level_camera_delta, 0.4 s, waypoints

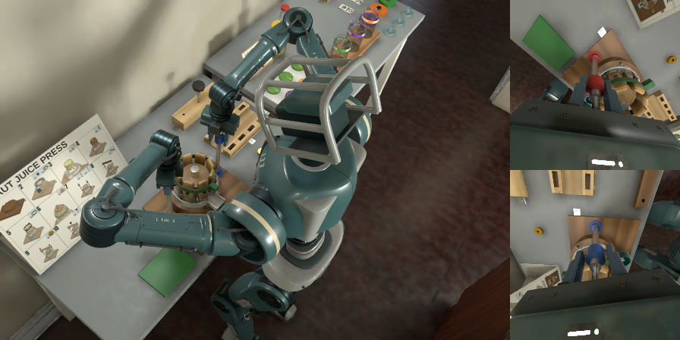R 11 1175 914, -1 100 0, 94 1 -35, 40. L -128 1173 727, 0 100 1, 1 -1 100, 29. Base. Camera 1395, 9 82 56, 99 -11 0

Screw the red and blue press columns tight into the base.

R501501501501395499500 L499501500499611502490 B500500500
